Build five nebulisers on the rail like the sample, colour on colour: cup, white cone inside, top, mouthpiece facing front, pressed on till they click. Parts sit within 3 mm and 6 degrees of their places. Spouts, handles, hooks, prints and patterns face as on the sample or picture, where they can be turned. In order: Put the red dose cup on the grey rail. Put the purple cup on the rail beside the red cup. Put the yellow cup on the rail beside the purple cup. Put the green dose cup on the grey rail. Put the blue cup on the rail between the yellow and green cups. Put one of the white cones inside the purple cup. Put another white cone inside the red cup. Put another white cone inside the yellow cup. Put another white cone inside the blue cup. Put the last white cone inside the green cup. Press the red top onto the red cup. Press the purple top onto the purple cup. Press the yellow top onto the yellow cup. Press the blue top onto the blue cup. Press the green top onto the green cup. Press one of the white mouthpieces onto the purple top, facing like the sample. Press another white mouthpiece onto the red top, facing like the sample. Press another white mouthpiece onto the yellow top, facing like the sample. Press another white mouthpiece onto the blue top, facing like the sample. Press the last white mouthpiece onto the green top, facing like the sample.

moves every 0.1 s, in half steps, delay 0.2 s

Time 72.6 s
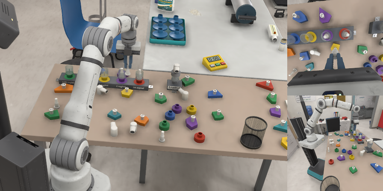C535 R492738648501600500600499494011e468659560

R413506547
R432514537
R459518523
R482520511
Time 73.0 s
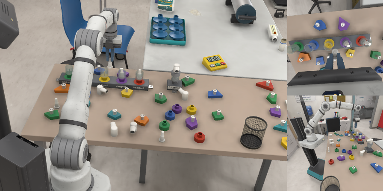C535 R470738661501600499600499494011e459666569

R495512501
hold
hold
hold
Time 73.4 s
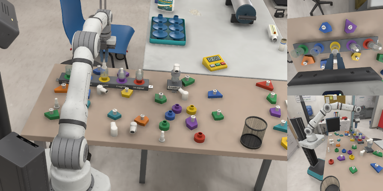C535 R465741664500600500600500494011e457669572

R502506501
R502512501
R500518500
R500522500
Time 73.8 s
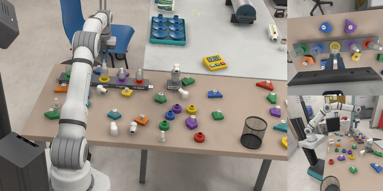C535 R465743664500600500600500494011e457669572

R500526500
R500528500
R499526497
R498524499
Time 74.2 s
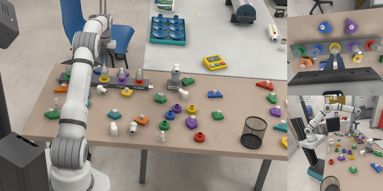C535 R465748664500600500600500494011e457670573

R500518500
R500512500
R500506500
hold
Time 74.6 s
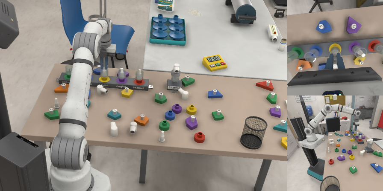C535 R465752664500600500600500494011e457671574

hold
R500500500500500500510
R500500500500500500509
hold
hold
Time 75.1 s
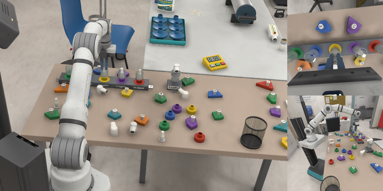C535 R465753664500600500600500494011e457671574

hold
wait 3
R501486498
R502472497
R511466485
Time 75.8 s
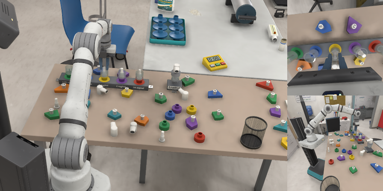C535 R465753664500600500600500494020e457672574

R522470466500500500506
R541482441
R557494417
R569502401
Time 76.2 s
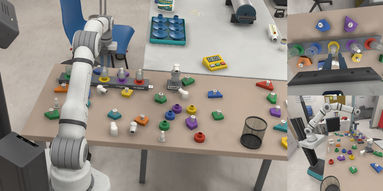C535 R467747661500600500600500495020e458667570

R573506394
R574510393
R574510393
R576510394
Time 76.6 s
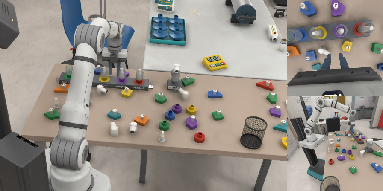C535 R481747640500600500600500494026e463654555

R575510395
R575510395
R576510394
R574510393
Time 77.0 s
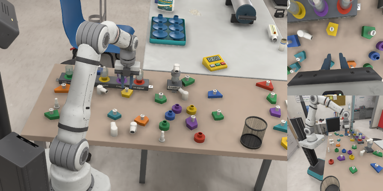C535 R497749617500600500600500494026e468645541

R574510393
R575510395
R575510395
R575510395
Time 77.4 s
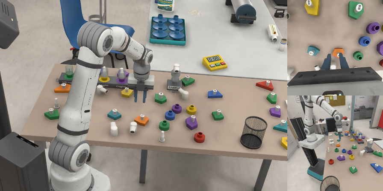C535 R512752594500600500600500495026e471640528

R573512399
R564514414
R551516432
R532516456
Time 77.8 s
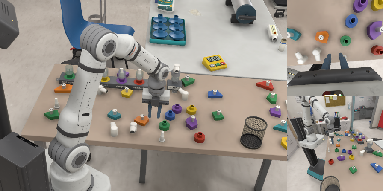C535 R528754571499600501600501494026e475639519

R518516476
R508510491
hold
hold
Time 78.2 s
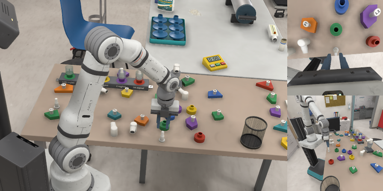C535 R535758560499600500600501494026e479639516

hold
hold
R500506500
R500516500
R500526500
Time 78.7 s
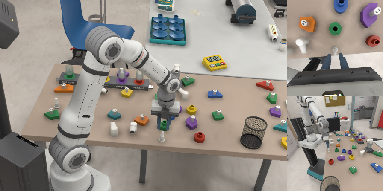C535 R536758560500600500600500495026e479639516

R501530498
R499524497
R498514499500500500474
R500506500
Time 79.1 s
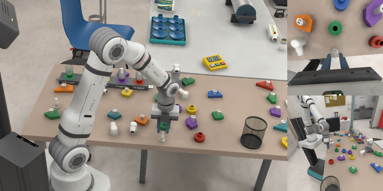C535 R536764560500600500600500494026e481640518

R500504500
hold
hold
hold
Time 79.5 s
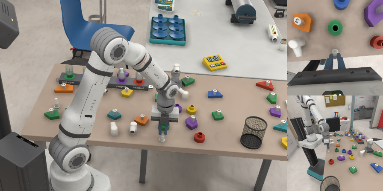C535 R536765560500600500600500495012e482641519

R500486500
R500468500
R500444500
R497426501
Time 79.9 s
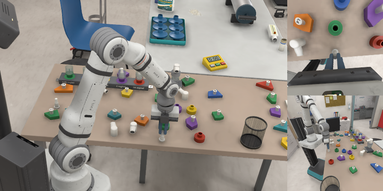C535 R536763560500600500600500495011e482641519

R491430508
R479446520
R459466548
R437478572
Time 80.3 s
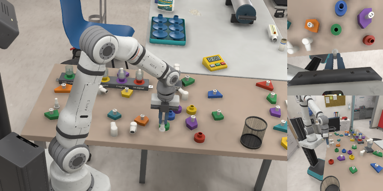C535 R534749561500600500600500494011e475637514

R421488588
R413490595
R412492597
R411494598
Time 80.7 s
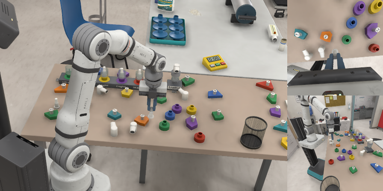C535 R520745577500600499600500494011e469636516

R411494598
R411494598
R411494598
R411494601
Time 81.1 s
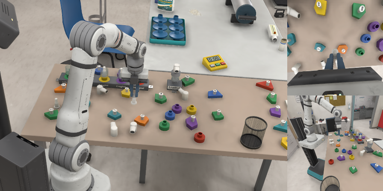C535 R504743596500600499600499494011e466638524

R411494601
R411494598
R411494598
R412492599
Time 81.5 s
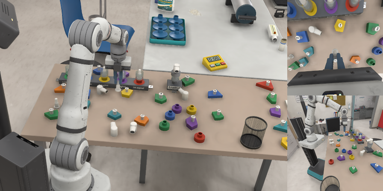C535 R482742620501600499600499495011e462642537

R412494599
R411494598
R412494597
R416496593
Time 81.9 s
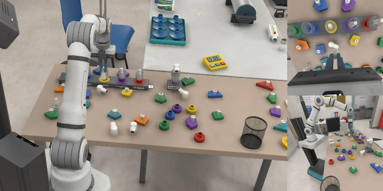C535 R464740641501600499600499495011e456650552

R428500581
R441504565
R462510542
R480512523
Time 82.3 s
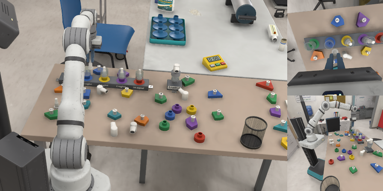C535 R448740659501600499600499494011e449663567

R492508509
R499502502502500501500
R500500500
hold
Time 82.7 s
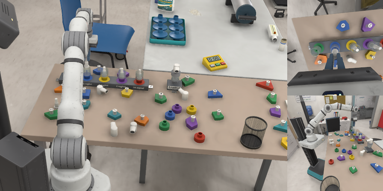C535 R443742665500600500600500494011e447670573

hold
R500506500
R501512498
R501518498
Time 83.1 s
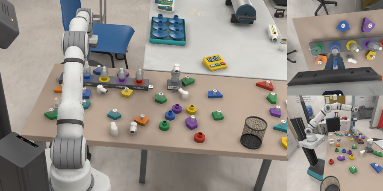C535 R443742665500600500600500494011e447670573

R501522498
R500524500
R500526500
R498528499
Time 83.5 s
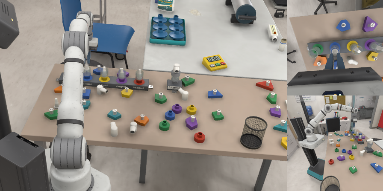C535 R443746665500600500600500494011e447670573

R500526500
R500518500
R500512500
hold
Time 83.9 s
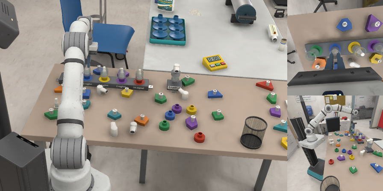C535 R443752665500600500600500494011e447671574

hold
R500500500500500500510
R500500500500500500509
hold
hold
